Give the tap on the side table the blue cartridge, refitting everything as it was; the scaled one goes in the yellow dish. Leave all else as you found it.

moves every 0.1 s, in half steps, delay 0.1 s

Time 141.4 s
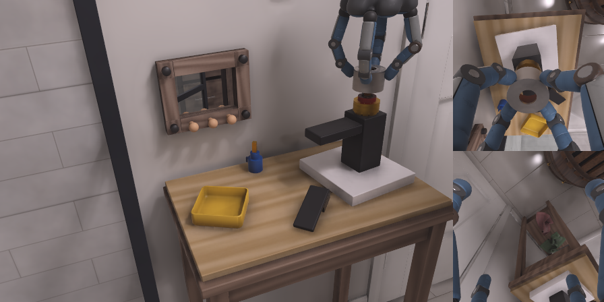C528 R652579442500600500412500452195t500390679i609500679m500609679r391500679e756513444 L566553436500600500587500451052t500535678i536499678m500463678r464500678e667478407

L466474467500512500500
L445508446498518500500
L429534429498524498500e437538501
L422552424500528498500e430546496
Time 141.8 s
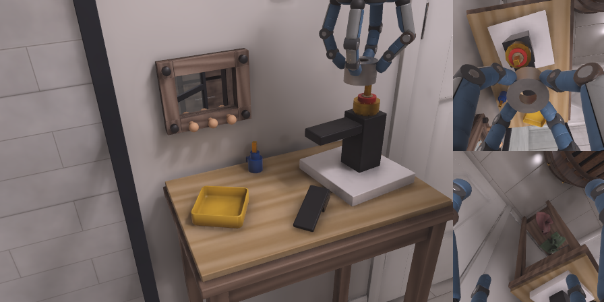C528 R652579442500600500412500452195t500390679i609500679m500609679r391500679e756513444 L556554426500600499580500440052t500535678i536499678m500463678r464500678e658482408

L422560424500528500500e429554488
L426564425500528502500e430558480
L428568427502530502500e429556476
L429572429502530500500
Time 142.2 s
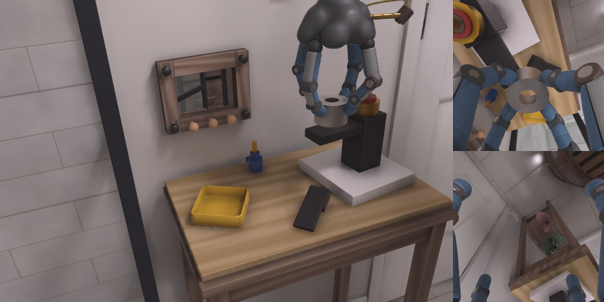C528 R652579442500600500412500452195t500390679i609500679m500609679r391500679e756513444 L539568410500600500564499423052t500535678i536499678m500463678r464500678e642494404

L431574429500528500500
L433578432500528502500
L434582436502528502500e435550458
L442586441502528502500i465501482m501533483r532499483e437544459
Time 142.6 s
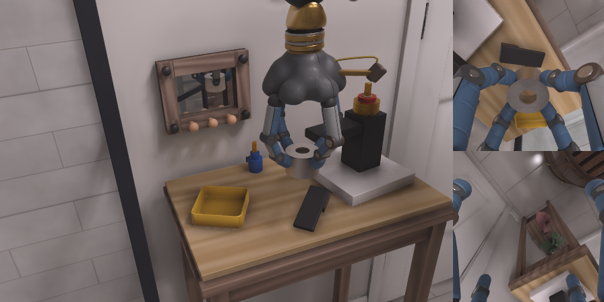C528 R652579442500600500412500452195t500390679i609500679m500609679r391500679e756513444 L524586396501600499546499411052t500535678i536499678m500463678r464500678e627506395

L451588450502526502500e446542456
L465580465502522502500e457536459
L481564479500516502500e474526470
L493544493500508502500e488516482
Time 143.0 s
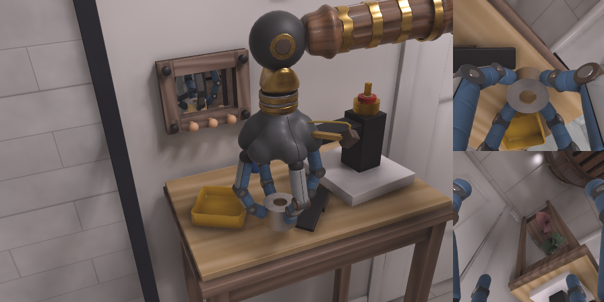C528 R652579442500600500412500452195t500390679i609500679m500609679r391500679e756513444 L515604387501600499530499405052t500535678i536500678m500463678r464500678e617514387

L500528500e495508489
L502514500502500502500e499502496
hold
hold
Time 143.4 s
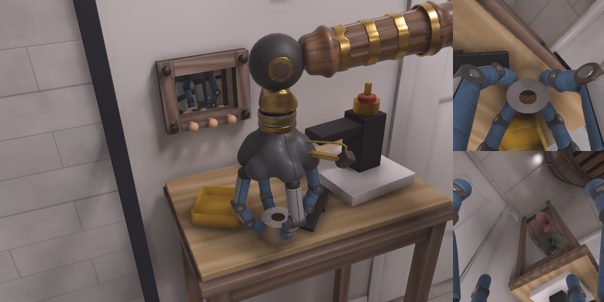C528 R652579442500600500412500452195t500390679i609500679m500609679r391500679e756513444 L515608387500600500529500404052t500535678i536500678m500463678r464500678e617515385

L502500500t500483492i473500487m501526488r525500488
Lt500494498i490500497m500509497r509500497
Lt500501500i501500500m500499500r499500500
L500502498t500501500i501500500m500499500
L500502498t500501500i501500500m500499500r499500500
Lt500502500i502500500m500498500r498500500
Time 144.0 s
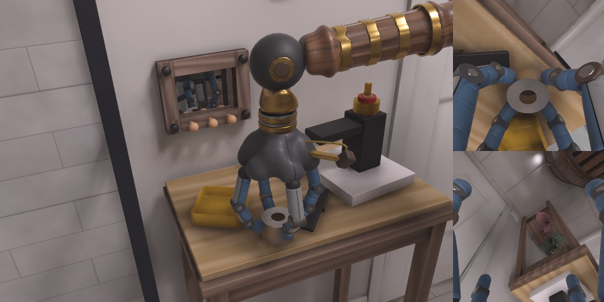C528 R652579442500600500412500452195t500390679i609500679m500609679r391500679e756513444 L515608387500600500529500404057t500538678i539500679m500461678r462500679e617515385

Lt500506500i506500500m500495500r494500500
Lt500509500i509500500m500492500r491500500
Lt500507500i507500500m500494500r493500500
Lt500503500i503500500
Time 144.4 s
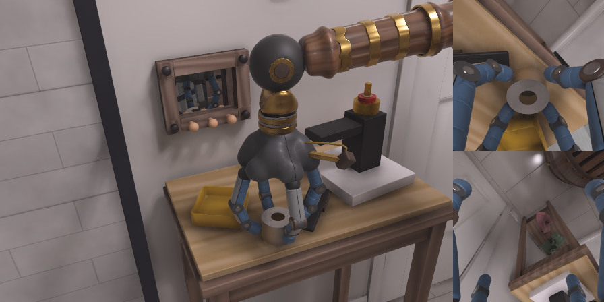C528 R652579442500600500412500452195t500390679i609500679m500609679r391500679e756513444 L515608387500600500529500404072t500546679i546500679m500454678r454500679e617515385

hold
hold
L502494498500502500500
L504474499500508500500
L510450499500518500500
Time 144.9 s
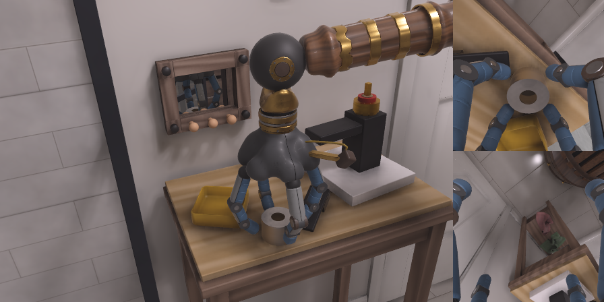C528 R652579442500600500412500452195t500390679i609500679m500609679r391500679e756513444 L515606387500600500526500404073t500547679i547500679m500454678r453500679e618515385

L534430505500536500500
L561418511500552500500e564510493
L580418518500562500500e577514487
L589426527500564498500e576518477
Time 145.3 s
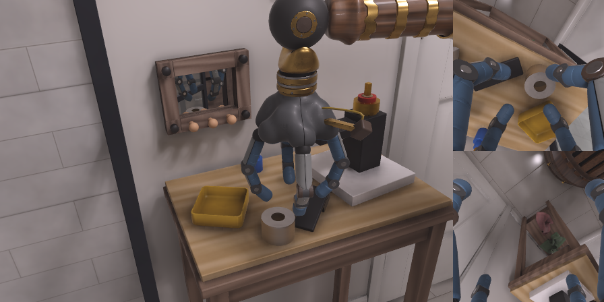C528 R652579442500600500412500452195t500390679i609500679m500609679r391500679e756513444 L527589390499600500491500400073t500547679i547500679m500454678r453500679e632518383

L591436541498564498500e568518474
L587442553498564498500e560512474
L581448566498564498500e548508479
L576454576499564496500e533506484
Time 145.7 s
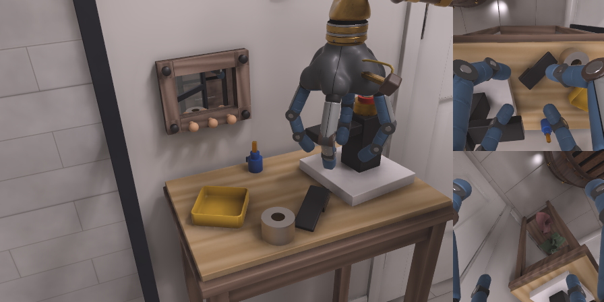C528 R652579442500600500412500452195t500390679i609500679m500609679r391500679e756513444 L546576401498600500445499416073t500547679i547500679m500454678r453500679e647521376

L571458585501564496500e526492504
L562462592500564498500e529474526
L555468595500562498500e518474529
L549472594500558498500e503482521
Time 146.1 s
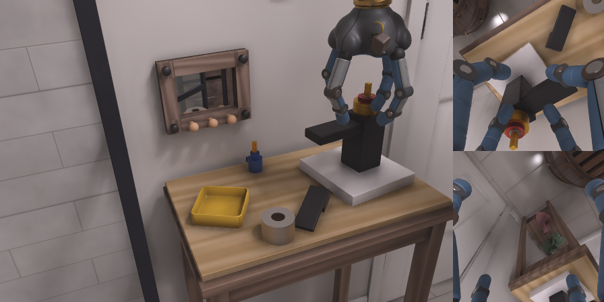C528 R652579442500600500412500452195t500390679i609500679m500609679r391500679e756513444 L560568422499600500412499452073t500547679i547500679m500453678r453500679e653518379

L537482578500550498500e496488516
L526492560502538500500e494490513
L513512534502522500500
L506530513502508498500
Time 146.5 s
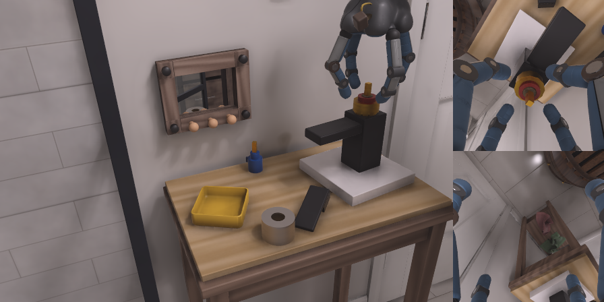C528 R652579442500600500412500452195t500390679i609500679m500609679r391500679e756512444 L566566436499600499402499480073t500547679i547500679m500453678r453500679e652517380

L500538500502502498500
L501534496
L499520496
hold
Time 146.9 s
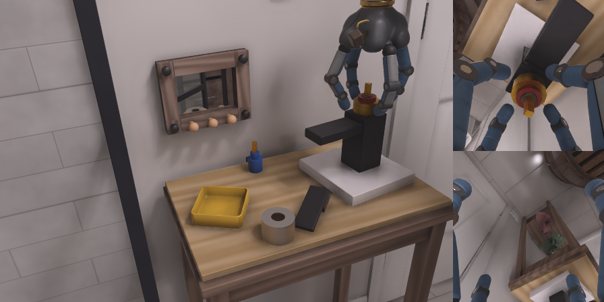C528 R652579442500600500412500452195t500390679i609500679m500609679r391500679e756513444 L566573436500600499402500481073t500547679i547500679m500453678r453500679e652519378

hold
hold
L500500498t500495500i494500500m500505500r505500500
L502500498500498500500t500489500i488500500m500510500r511500500
L502500498500496500500t500489500i488500500m500511500r511500500
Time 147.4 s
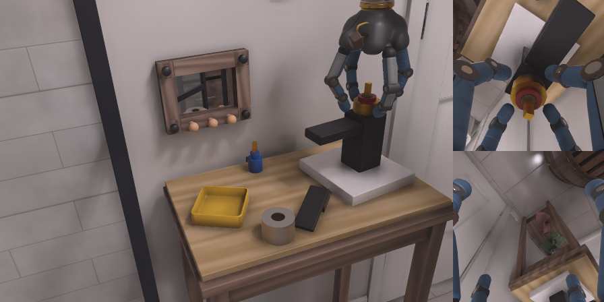C528 R652579442500600500412500452195t500390679i609500679m500609679r391500679e756513444 L566574436500600500402500480064t500541679i542500679m500458679r458500679e652519378

L500498498t500489500i489500500m500511500r512500500
L498498498500496500500t500497499i495500498m500504499r504500499
Lt500492496i487500494m500511495r512500495
L500500498500498500500t500485492i477500488m500521489r522500489
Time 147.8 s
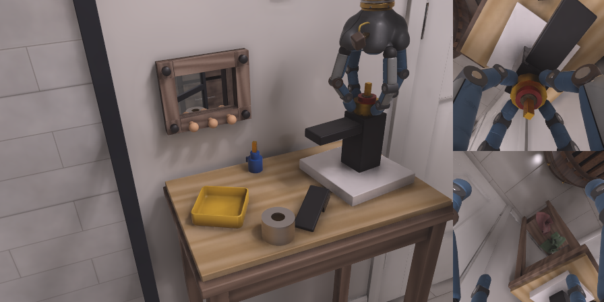C528 R652579442500600500412500452195t500390679i609500679m500609679r391500679e756513444 L566574436500600499403500477048t500534678i534500679m500466678r466500678e652518378

L500498498502496500500t500482491i473500485m499525487r526500486
hold
L500496498500490500500i474500486r524501487e504490513
L500496498500452500500i474500487m499523488e516472531
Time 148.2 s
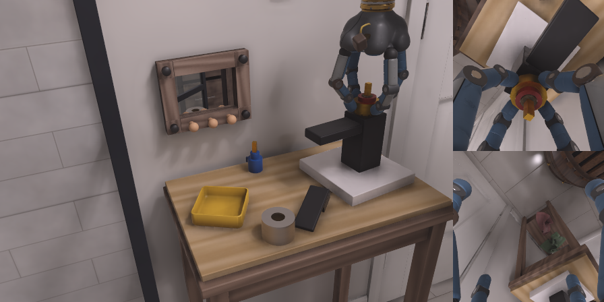C528 R652579442500600500412500452195t500390679i609500679m500609679r391500679e756513444 L566574436500600500404500473046t500533678i532500678m500467677r467500678e653518379

L500496498500412500500
L500496498500396500500e526450546
L498496498500392500500
L498496498500392500500e519446547
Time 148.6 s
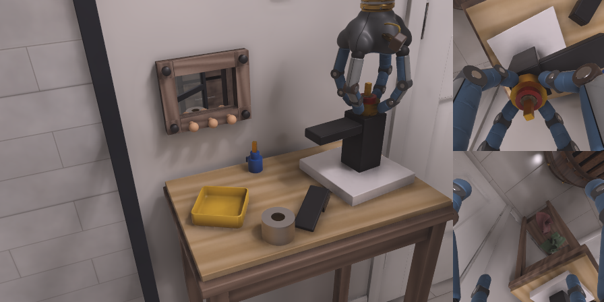C528 R652579442500600500412500452195t500390679i609500679m500609679r391500679e756513444 L566574436500600500447500415046t500533677i532500678m500467677r467500677e659508388

L498494498500394500500
L498496498500396500500e512446542
L499496496500396500500
L501496496500398500500e507446537
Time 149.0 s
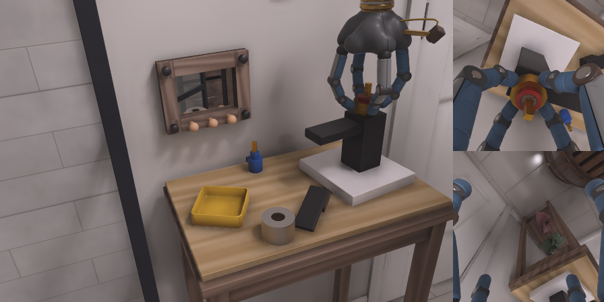C528 R652579442500600500412500452195t500390679i609500679m500609679r391500679e756513444 L566574436500600500525500403046t500533677i532500678m500467677r467500677e663497396

L499496496500398500500
L499496496500398500500
L501494496500398500500e499450532
L501496496500398500500
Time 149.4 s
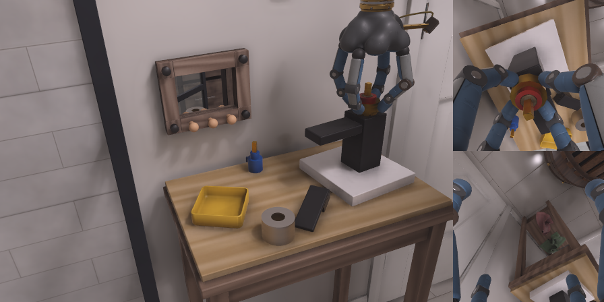C528 R652579442500600500412500452195t500390679i609500679m500609679r391500679e756513444 L566574436500600500586500449046t500533677i533500678m501467677r467500677e664486403

L501496496500398500500r524502488
L499496496500400500500e492452527
L499496496500402500500
L501496496500402500500
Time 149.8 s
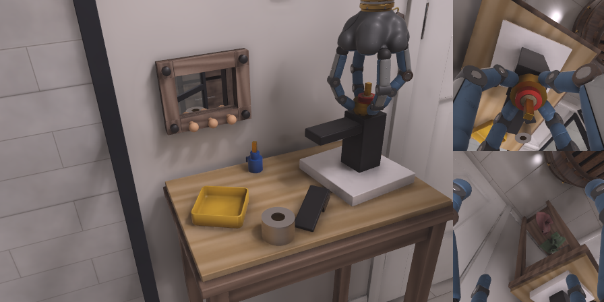C528 R652579442500600500412500452195t500390679i609500679m500609679r391500679e756513444 L566574436500600500597500523046t500533677i533500678m501467677r467500677e663476409

L501496496500402500500
L501496496500402500500e487460520
L501496496500402500500
L500496498500404500500
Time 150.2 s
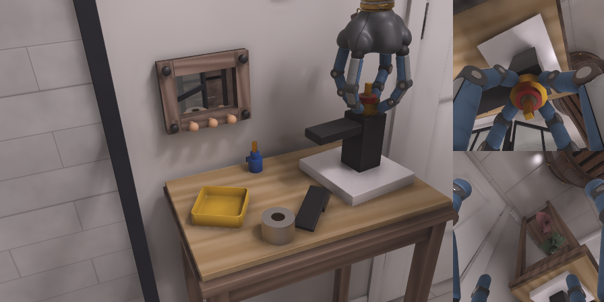C528 R652579442500600500412500452195t500390679i609500679m500609679r391500679e756513444 L566574436500600500555500584046t500533678i533500678m501468677r467500677e662467413

L498496498500404500500e486464516
L499496496500402500500
L499496496500402500500r524503488
L500496498500402500500
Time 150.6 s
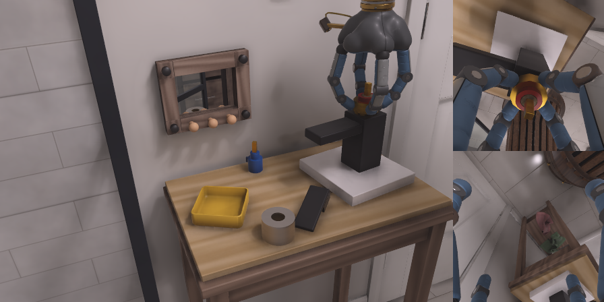C528 R652579442500600500412500452195t500390679i609500679m500609679r391500679e756513444 L566574436500600500484500599046t500533678i532500678m500468677r467500677e660460416

L500496498500402500500e482466514
L498496498500404500500
L498496498500422500500
L498496498500460500500
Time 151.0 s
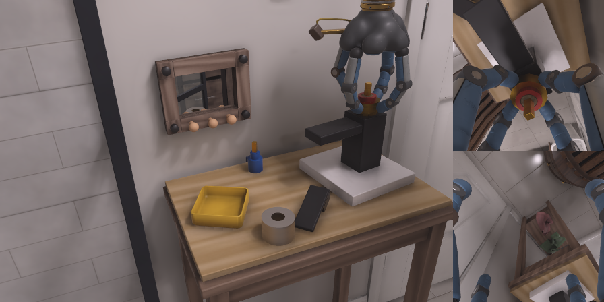C528 R652579442500600500412500452195t500390679i609500679m500609679r391500679e756513444 L567574436500600500424500565046t500533678i532499678m500468677r467501678e657454418

hold
hold
L498496498500506500500t500486493i479501490m500518491r520502490
L498496498500510500500t500495498i492501497m500507497r508501497
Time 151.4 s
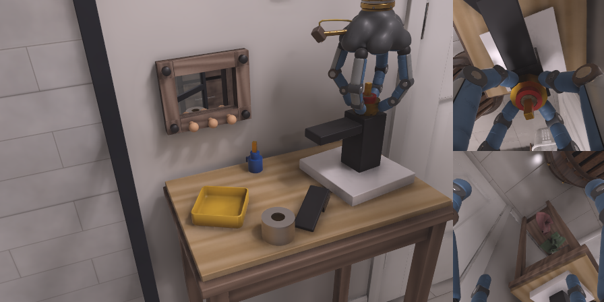C528 R652579442500600500412500452195t500390679i609500679m500609679r391500679e756513444 L567574436500600500422500563046t500533677i532499678m499467677r467501678e657454418

L498496498500510500500t500501500i501500500m501500500r500499500
L500496498500516500500t500501500m500499500r499500500
L500496498500548500500t500502500i502500500m500499500r499500500
L501498496500582500500t500502500m500499500r498500500e503522494
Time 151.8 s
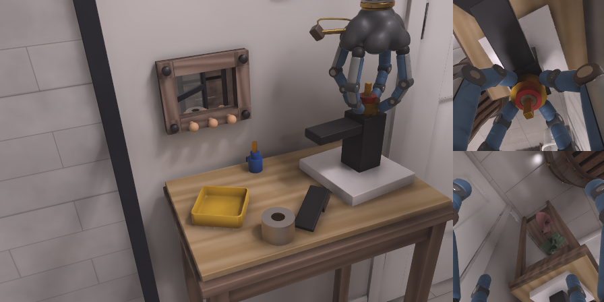C528 R652579442500600500412500452195t500390679i609500679m500609679r391500679e756513444 L566573436500600500437500577051t500535678i535499678m499464678r464501678e658455417

L501500496500596500500i501501499m501499499
L499500496500596500500r499500499
L499500496500596498500m501500500e503532490
L500500498500596498500i502500500r499500500
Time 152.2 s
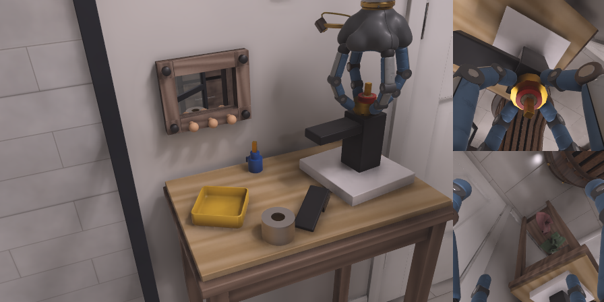C528 R652579442500600500412500452195t500390679i609500679m500609679r391500679e756513444 L566573436500600500505500600053t500537678i536500677m500464677r463501677e660462415

L500498498502598500500t500501500i503500501m500499501
L499500496500598500500m500498501r498500501e504534486
L499500496500596500500t500502501
L498500498500596500500i501500501m500498501
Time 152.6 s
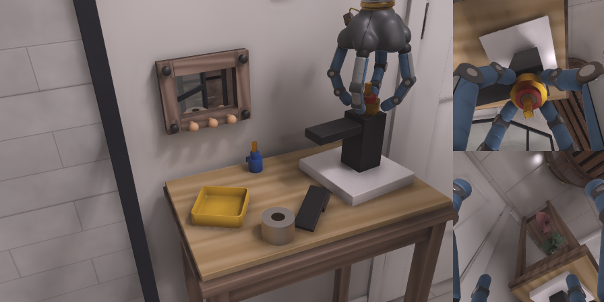C528 R652579442500600500412500452195t500390679i609500679m500609679r391500679e756512444 L566573436500600500572500570056t500538678i538500678m500463678r462501678e662469412

L500500498500596498500i501500501r499499501e500538486
L500498498500596498500t500501500m500498500
L498498498500596500500
L499498496500598500500m500499500e499540480
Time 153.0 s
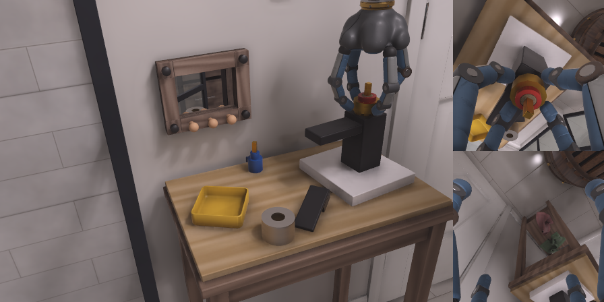C528 R652579442500600500412500452195t500390679i609500679m500609679r391500679e756513444 L566573436500600499600500503059t500539679i539500679m500461678r461500679e664478407

L501500496500600498500
L500500498500602498500e493544479
L498500498502602500500
L498500498502602500500e492546475
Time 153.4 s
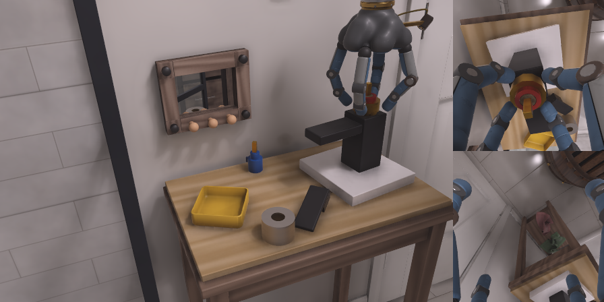C528 R652579442500600500412500452195t500390679i609500679m500609679r391500679e756513444 L567573436500600500573500432060t500539679i539500679m500460679r461500679e664488402

L499500496500600500500
L499500496500600500500
L501500496500602500500e484548471
L500500498500602498500
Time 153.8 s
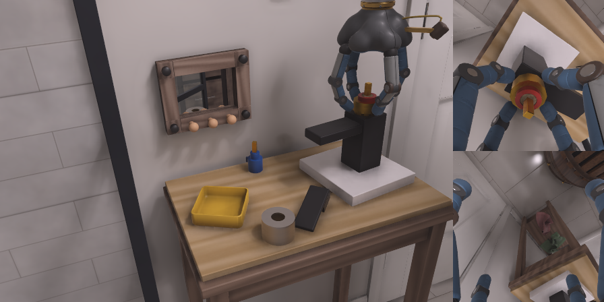C528 R652579442500600500412500452195t500390679i609500679m500609679r391500679e756513444 L566573436499600499503499400060t500539679i539500679m500460679r461500679e662499395

L500498498500604498500e476546468
L499500496500606500500
L498500498502606500500e473548462
L501500496502606498500
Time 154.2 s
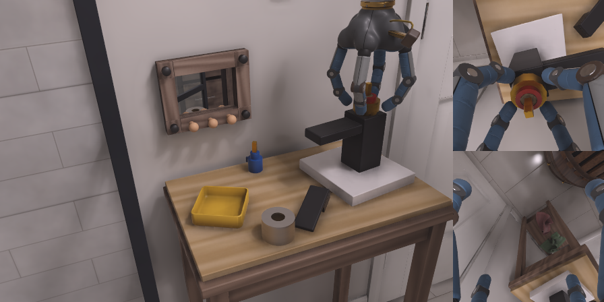C528 R652579442500600500412500452195t500390679i609500679m500609679r391500679e756513444 L566573436499600499430499429060t500539679i539500679m500460679r461500679e658510386

L501498496500606498500e467542463
L499500496500586500500
L498500498502542500500
hold
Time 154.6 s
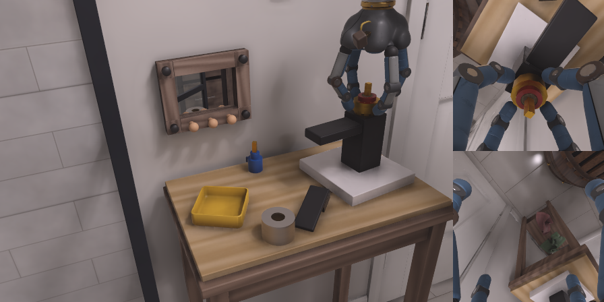C528 R652579442500600500412500452195t500390679i609500679m500609679r391500679e756512444 L566573436499600500402499481060t500540679i539500679m500460679r461500679e653518379

hold
hold
Lt500495500i494501500m500504500r506500500
L499498496500498500500m500509500
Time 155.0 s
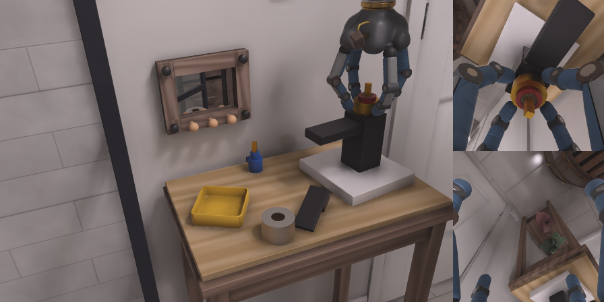C528 R652579442500600500412500452195t500390679i609500679m500609679r391500679e756513444 L567573436500600500402500481058t500538679i538500679m500461679r462500679e653518379

L499498496500496500500t500495500i494500499m500504500r506500499
L500500498500488500500t500500501i495500499m500505500r501500499
L500500498500452500500t500497499i495500498m500504498r505501498e512474528
L498498498500412500500t500493497i489500496m499510496r511501496
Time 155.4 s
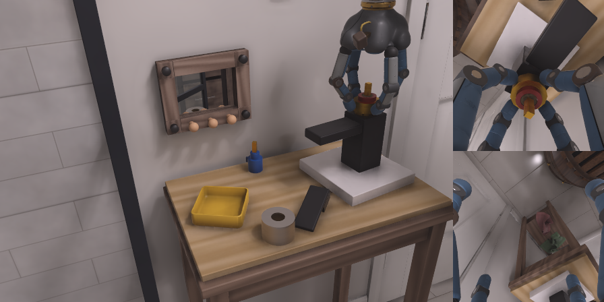C528 R652579442500600500412500452195t500390679i609500679m500609679r391500679e756513444 L566573436500600500407500464050t500536679i534501679m500466679r465499679e654516381

L498498498500396500500t500489495i483499493m500515493r518501493e525450548
L498498498500392500500t500489495i482499492m499516493
L500498498500392500500r517501493e519446547
L498496498500392500500
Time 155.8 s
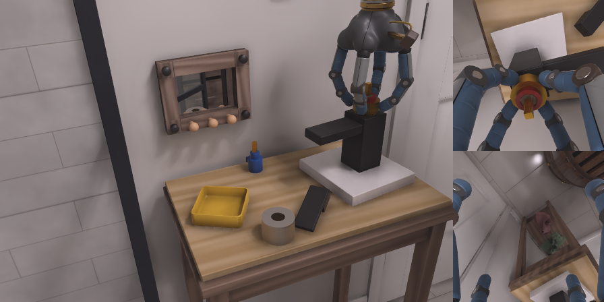C528 R652579442500600500412500452195t500390679i609500679m500609679r391500679e756513444 L567573436500600500463500407048t500534678i533500679m500467678r466499679e660505391

L498496498500394500500e512444542
L498498498500396500500
L499498496500398500500e505448537
L499496496500398500500
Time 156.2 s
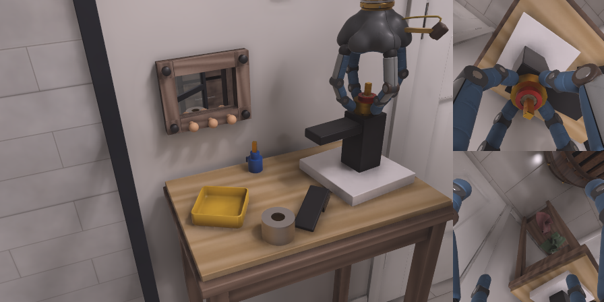C528 R652579442500600500412500452195t500390679i609500679m500609679r391500679e756513444 L567573436500600500541500409048t500534678i533500679m501466678r466499679e663493399

L498496498498398500500
L499496496498398500500e497448532
L499496496500398500500
L499496496500400500500
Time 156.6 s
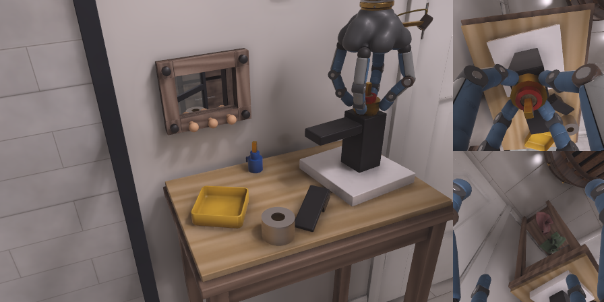C528 R652579442500600500412500452195t500390679i609500679m500609679r391500679e756513444 L566573437500600500593500464047t500534678i533500679m501467678r466499679e664482405

L501496496500402500500e492456525
L501498496500402500500
L501498496500402500500
L501496496500402500500e489460521
